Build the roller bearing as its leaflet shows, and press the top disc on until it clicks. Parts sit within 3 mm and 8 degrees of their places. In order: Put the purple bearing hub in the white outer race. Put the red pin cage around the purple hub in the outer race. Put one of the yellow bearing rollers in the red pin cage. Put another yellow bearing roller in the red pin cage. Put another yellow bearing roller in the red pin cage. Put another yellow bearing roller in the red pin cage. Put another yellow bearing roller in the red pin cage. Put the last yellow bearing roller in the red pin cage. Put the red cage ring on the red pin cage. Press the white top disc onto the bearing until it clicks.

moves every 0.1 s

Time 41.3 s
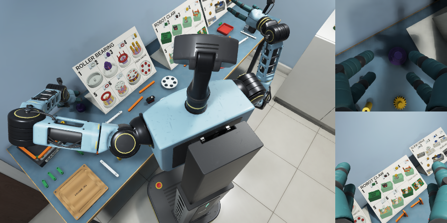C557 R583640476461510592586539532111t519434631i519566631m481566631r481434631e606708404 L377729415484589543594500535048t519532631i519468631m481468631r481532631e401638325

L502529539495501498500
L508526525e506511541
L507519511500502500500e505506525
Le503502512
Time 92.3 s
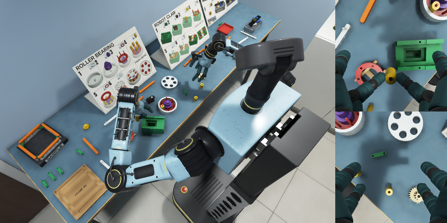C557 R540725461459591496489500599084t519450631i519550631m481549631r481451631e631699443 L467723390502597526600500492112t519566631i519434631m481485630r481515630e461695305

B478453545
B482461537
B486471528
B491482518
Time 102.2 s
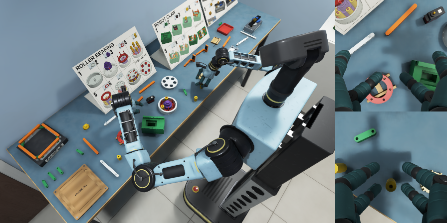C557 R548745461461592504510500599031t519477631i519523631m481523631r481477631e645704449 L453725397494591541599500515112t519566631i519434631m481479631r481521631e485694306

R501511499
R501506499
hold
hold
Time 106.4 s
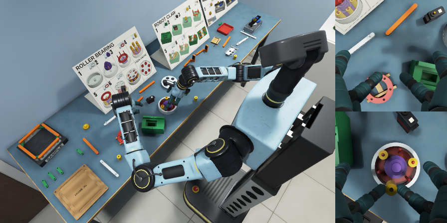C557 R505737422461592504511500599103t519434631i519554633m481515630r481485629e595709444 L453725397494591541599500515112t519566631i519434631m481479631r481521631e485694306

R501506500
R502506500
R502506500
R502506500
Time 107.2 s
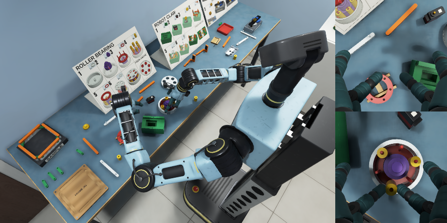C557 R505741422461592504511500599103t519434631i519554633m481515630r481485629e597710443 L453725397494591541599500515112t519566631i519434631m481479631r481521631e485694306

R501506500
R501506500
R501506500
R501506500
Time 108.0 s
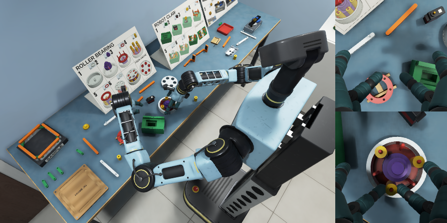C557 R505746422461592504511500599103t519434631i519554633m481515630r481485629e597711443 L453725397494591541599500515112t519566631i519434631m481479631r481521631e485694306

hold
hold
R501500500
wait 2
Ri500505500m500508500r500492500
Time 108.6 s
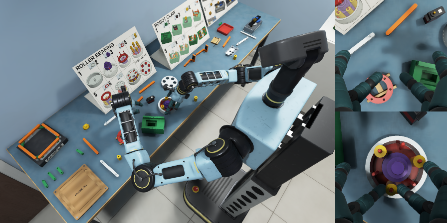C557 R505746422461592504511500599103t519434631i519554633m481515630r481485629e598711443 L453725397494591541599500515112t519566631i519434631m481479631r481521631e485694306

Rm500507499r500493499
Ri500505500
Ri500505499m500505500r500495500
Ri500505499m500501501r500499501
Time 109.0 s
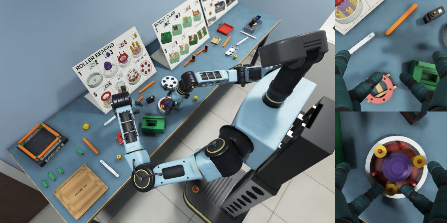C557 R505746422461592504511500599110t519434631i519560632m481522629r481478629e598711443 L453725397494591541599500515112t519566631i519434631m481479631r481521631e485694306

Ri500505499m500500502r500500502
Ri500505499m500499502r500501502
Rm500499501r500502502
Rr500504502
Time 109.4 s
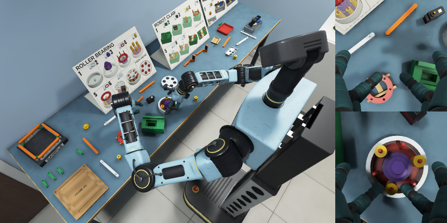C557 R505746422461592504511500599111t519434631i519566631m481522631r481479631e598711443 L453725397494591541599500515112t519566631i519434631m481479631r481521631e485694306

R501501500m500499500r500505502
hold
hold
Rr500500499
Rr500498498
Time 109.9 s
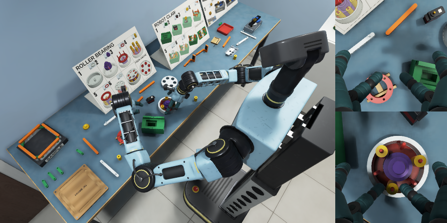C557 R505746422461592503511501599111t519434631i519566631m481521631r481481632e598711443 L453725397494591541599500515112t519566631i519434631m481479631r481521631e485694306

R502495502r500494498
R506483503500499500500r500494498
R517471507500496500500r500495499e509495510
R534467514500492500500r500500501e525494518
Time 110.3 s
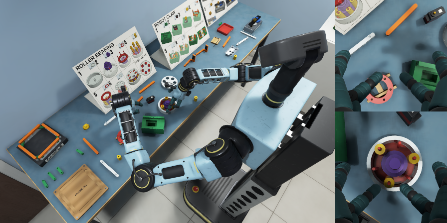C557 R507742423461592503510501600111t519434631i519566631m481521631r481476630e599710444 L453725397494591541599500515112t519566631i519434631m481479631r481521631e485694306

R550472521500489500500r500503501e543493523
R561483526501486500500r500503501
R563495527501485500500
R560508525500486499500
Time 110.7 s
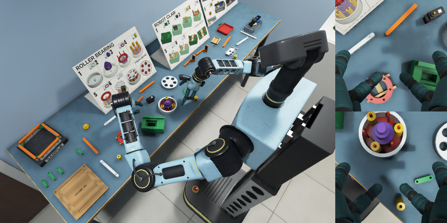C557 R526735431460592498494500600111t519434631i519566631m481521631r481478631e616707452 L453725397494591541599500515112t519566631i519434631m481479631r481521631e485694306

R549516520500489499500
R534521514500492499500
R520519508
hold
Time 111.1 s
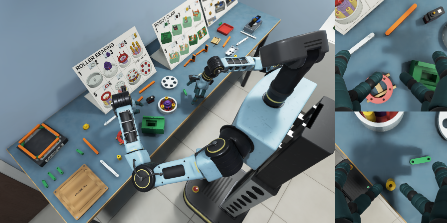C557 R537741436461592494485500599111t519434631i519566631m481521631r481478631e632703455 L453725397494591541599500515112t519566631i519434631m481479631r481521631e485694306

hold
hold
hold
hold
R501507499500502500500
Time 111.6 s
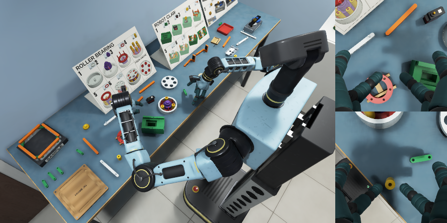C557 R537742436461592494485500599111t519434631i519566631m481521631r481478631e633702455 L453725397494591541599500515112t519566631i519434631m481479631r481521631e485694306

R500513498500504500500
R500517498500504500500
R500516498
R501511499
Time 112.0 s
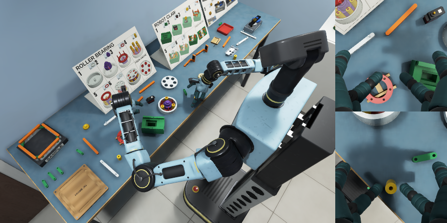C557 R537747436461592495489500599111t519434631i519566631m481521631r481478631e633704454 L453725397494591540599500515112t519566631i519434631m481479631r481521631e485694306

hold
hold
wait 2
Rm500490499r500508500
Rm500486495r500514495
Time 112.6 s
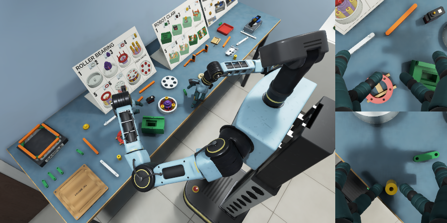C557 R537748436461592495489500599111t519434631i519566631m481519631r481480631e633704454 L453725397494591541599500515112t519566631i519434631m481479631r481521631e485694306

Rm500486495r500514495
Rm500486494r500514494
Rr500514494
hold
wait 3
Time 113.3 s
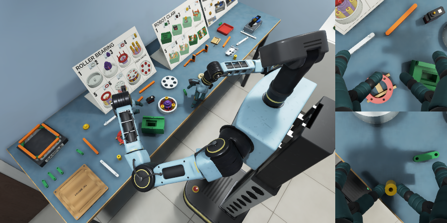C557 R537748436461592495489500599111t519434631i519566631m481514629r481484629e633704454 L453725397494591541599500515112t519566631i519434631m481479631r481521631e485694306

R499489499
R496477499500501500500
R485465498500505500500e476503502
R472460496500508500500e459507500
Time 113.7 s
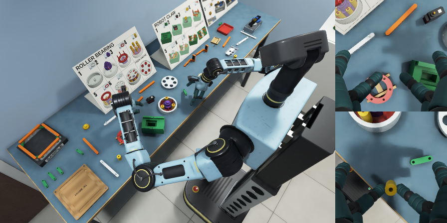C557 R536743436461592496490500600111t519434631i519566631m481514629r481484629e631704454 L453725397493591540599500515112t519566631i519434631m481479631r481521631e485694306

R458462494500512500500e443509495
R448469492500515500500e433507491
R442477491500517500500e429504487
R439484490501518500500e430500483
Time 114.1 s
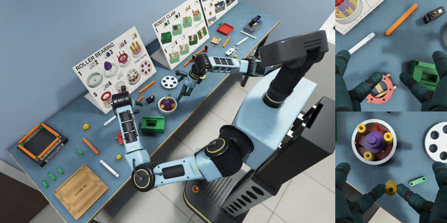C557 R517731434462592503508501600111t519434631i519566631m481514629r481485629e611707452 L453725397493591540599500515112t519566631i519434631m481479631r481521631e485694306

R438491490501518501500e433495480
R438497490501518501500e438485483
R442503491501516501500e446483483
R450508492501514501500e455481485
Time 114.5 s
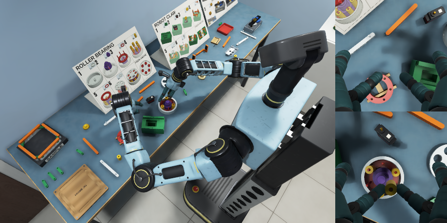C557 R499731431464593509525500597111t519434631i519566631m481514629r481485629e590703446 L453725397493591540599500515112t519566631i519434631m481479631r481521631e485694306

R463512495501511501500e468484489
R476514497501508502500e481490492
R488511499
hold
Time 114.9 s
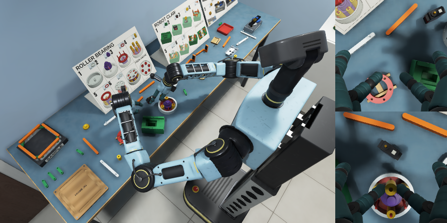C557 R489735429464592514536499593111t519434631i519566631m481514629r481485629e581699442 L453725397494591541599500515112t519566631i519434631m481479631r481521631e485694306

hold
hold
hold
hold
R502501500
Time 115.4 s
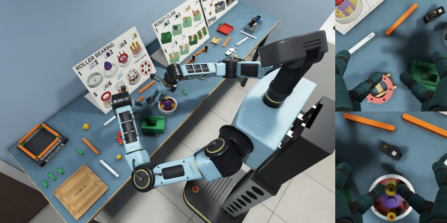C557 R489735429464592515536499593111t519434631i519566631m481514629r481485629e581699442 L453725397494591541599500515112t519566631i519434631m481479631r481521631e485694306

R502503500500499500500
R502505500
R502506500
R501507500
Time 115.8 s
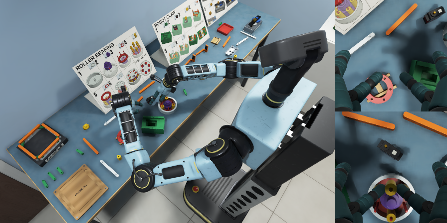C557 R489737429464592514535499594111t519434631i519566631m481514629r481485629e581700442 L453725397494591541599500515112t519566631i519434631m481479631r481521631e485694306

R501507500
R501507500
R502506499
R502506499
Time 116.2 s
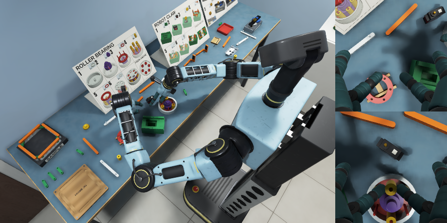C557 R489739429464592514535499594111t519434631i519566631m481514629r481485629e582700442 L453725397494591541599500515112t519566631i519434631m481479631r481521631e485694306

R502506500
R501506500
R501507500
R501507500
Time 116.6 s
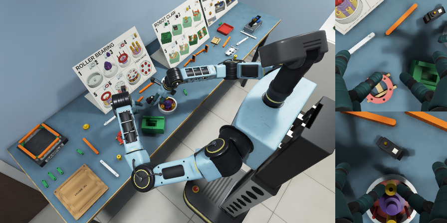C557 R489741429464592514535499594111t519434631i519566631m481515629r481485629e582701442 L453725397494591541599500515112t519566631i519434631m481479631r481521631e485694306

R502507500
R502506500
R502506500
R501506500
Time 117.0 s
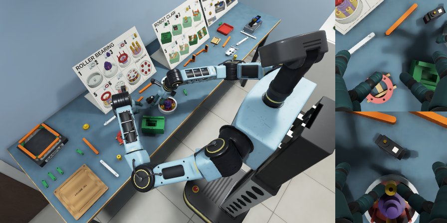C557 R489744429464592514535499594111t519434631i519566631m481514629r481485629e582702441 L453725397494591541599500515112t519566631i519434631m481479631r481521631e485694306

R501507500
R501506500
hold
hold
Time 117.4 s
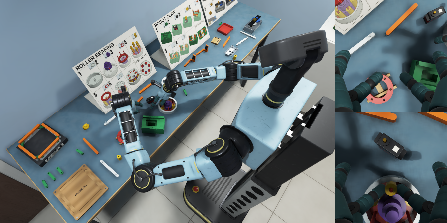C557 R489746429464592514535499594111t519434631i519566631m481514629r481485629e583702441 L453725397494591541599500515112t519566631i519434631m481479631r481521631e485694306

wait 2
Rm500508499r500492499
Rm500506498r500493499
Rm500506498r500493499
Rm500506500r500495500
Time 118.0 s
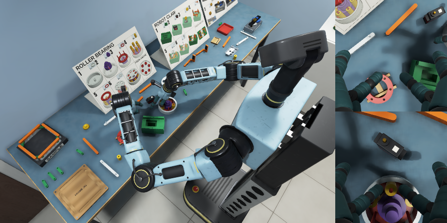C557 R489746429464592514535499594111t519434631i519566631m481520628r481479628e583702441 L453725397494591541599500515112t519566631i519434631m481479631r481521631e485694306

Rm500503501r500499501
Rm500501501r500501501
Rm500499501
Rm500499501
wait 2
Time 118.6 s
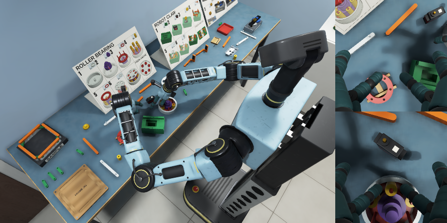C557 R489746429464592514535499594111t519434631i519566631m481522629r481478629e583702441 L453725397494591541599500515112t519566631i519434631m481479631r481521631e485694306

R502486501 L499501493500496500500
R505472504 L497503484500491500500
R512458515 L494505472500485500500
R521453528m500500501r500501501e513489522 L492506464500481500500
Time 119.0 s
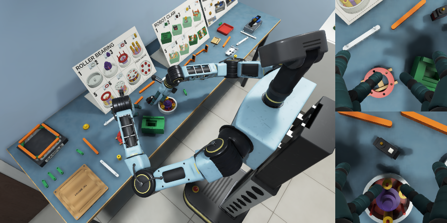C557 R491737432463592514535499594111t519434631i519566631m481522629r481478629e583700443 L451726391489591540597500526112t519566631i519434631m481479631r481521631e485694302

R529457542e524490527 L490507459500479500500
R536467551r500500501e532492528 L490508457500478500500
R540477557500500500500m500499501r500500501 L489509456500477500500
R542485560 L489509456499477500500
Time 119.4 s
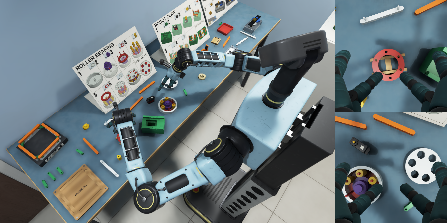C557 R501727448463592514535500594111t519434631i519566631m481521631r481479631e593697453 L447729377480591536587500549112t519566631i519434631m481479631r481521631e488693289

R543491561 L489510456499477500500
R543495561500500501500 L489510455499477500500
R541497558 L489512455500476500500
R538499553e538494511 L489513456500477500500e508480472
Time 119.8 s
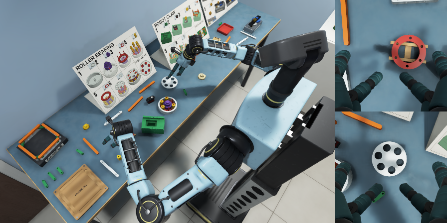C557 R513725466462591514535500594111t519434631i519566631m481521631r481479631e608695460 L443732364472591530573500568112t519566631i519434631m481479631r481521631e491688278

R531499544 L490516459500478500500
R524500533 L490518463499481500500
R515500520 L492520472499485500500
L495519481499490500500
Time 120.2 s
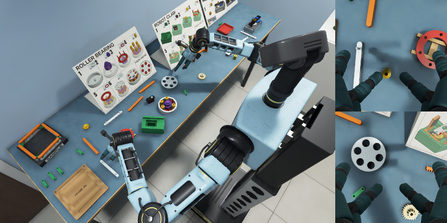C557 R522725478462591514535500594111t519434631i519566631m481521631r481479631e617693462 L440739351466591523554500584112t519566631i519434631m481479631r481521631e494683271

L498514489
hold
R501499500 L501502498500499500500
hold
hold
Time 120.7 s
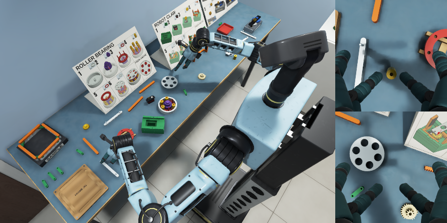C557 R522725479462591514535500594111t519434631i519566631m481521631r481479631e617693463 L439742349465591521551500586112t519566631i519434631m481479631r481521631e494683270

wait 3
L502499500
L502499501
hold
L502499500
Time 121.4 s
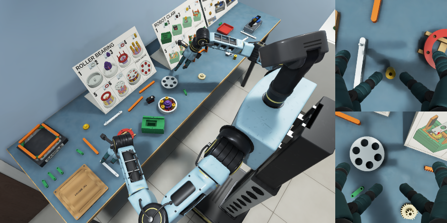C557 R522725479462591514535500594111t519434631i519566631m481521631r481479631e617693463 L439742349465591521552500586112t519566631i519434631m481479631r481521631e494683270

hold
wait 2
L501506500
L501513500
L501517499
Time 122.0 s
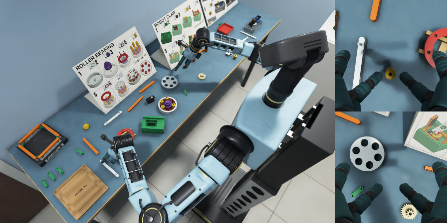C557 R522725479462591514535500594111t519434631i519566631m481521631r481479631e617693463 L439743349465591521552500586112t519566631i519434631m481479631r481521631e495684271

L501516499
L501511499
hold
hold
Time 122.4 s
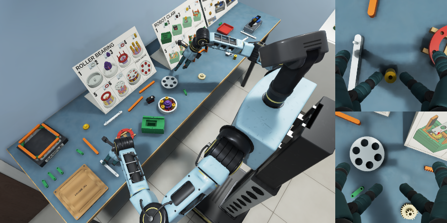C557 R522725479462591514535500594111t519434631i519566631m481521631r481479631e617693463 L439748349465591521552500586112t519566631i519434631m481479631r481521631e495686271

hold
hold
Lm500510499r500491500
Lm500514495r500486495
Lm500514495r500486495
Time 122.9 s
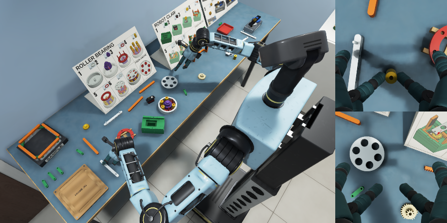C557 R522725479462591514535500594111t519434631i519566631m481521631r481479631e617693463 L439748349465591521552500586112t519566631i519434631m481485630r481516630e495686271

Lm500514494r500486494
hold
hold
Lr500486494
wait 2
L502487501
L504475503500501501500
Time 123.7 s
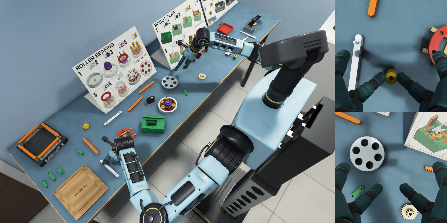C557 R522725479462591514535500594111t519434631i519566631m481521631r481479631e617693463 L440746349465591521552500586112t519566631i519434631m481485630r481515630e495685271

L512461512500504501500
L520455521500508500500
L530457531500512500500
L536463539500514500500
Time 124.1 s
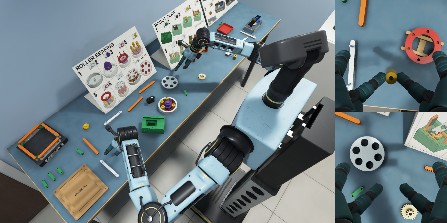C557 R522725479462591514535500594111t519434631i519566631m481521631r481479631e617693463 L446733357466591524559500581112t519566631i519434631m481485630r481515630e493683272

L541470544500516500500
L544476547500517500500
L545481549500518500500
L546485550500518499500e490521541
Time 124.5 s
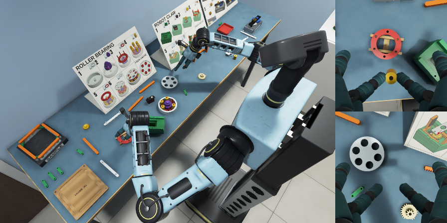C557 R522725479462591514535500594111t519434631i519566631m481521631r481479631e617693463 L460725372471591530573501568112t519566631i519434631m481485630r481515630e491690281

L546489550500518499500
L546492550501518500500
L546495550501518500500
L546498550501518500500
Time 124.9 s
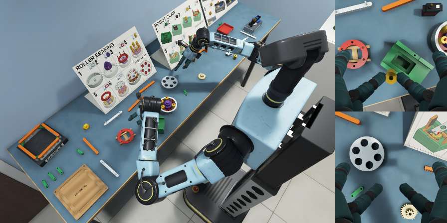C557 R522725479462591514535500594111t519434631i519566631m481521631r481479631e617693463 L475723389478591535586501552112t519566631i519434631m481485630r481515630e488697296

L546501550500518500500
L547504550500518500500
L546508550501518500500
L545512548501518499500
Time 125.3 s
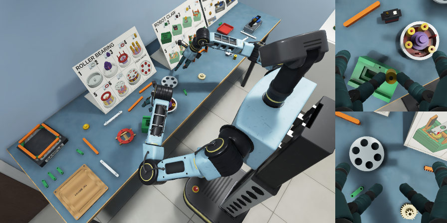C557 R522725479462591514535500594111t519434631i519566631m481521631r481479631e617693463 L490725406486591538594501533112t519566631i519434631m481485630r481515630e489701313

L541517544501516500500e509507539
L535521537501514500500
L525523526501510500500
L516522516
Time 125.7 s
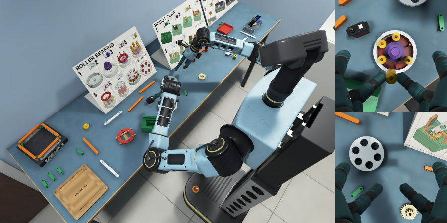C557 R522725479462591514535500594111t519434631i519566631m481521631r481479631e617693463 L500731418491591539598501520112t519566631i519434631m481485630r481515630e492704324

L507516507
hold
L501503499
hold
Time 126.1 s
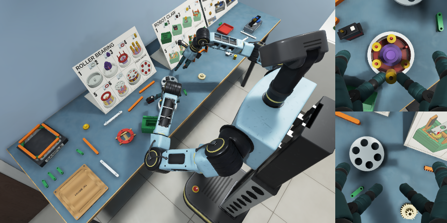C557 R522725479462591514535500594111t519434631i519566631m481521631r481479631e617693463 L502735420492591540598500518112t519566631i519434631m481485630r481515630e494705325

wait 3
L500500499500501500500
L499500498
hold
hold
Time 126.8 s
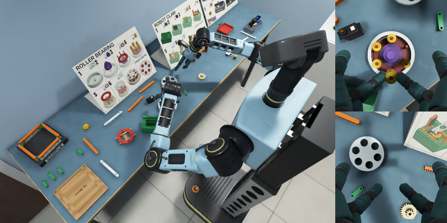C557 R522725479462591514535500594111t519434631i519566631m481521631r481479631e617693463 L502735420493591540599500517112t519566631i519434631m481485630r481515630e493705325

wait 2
L501500499
L501503499
L501505499
L501507499
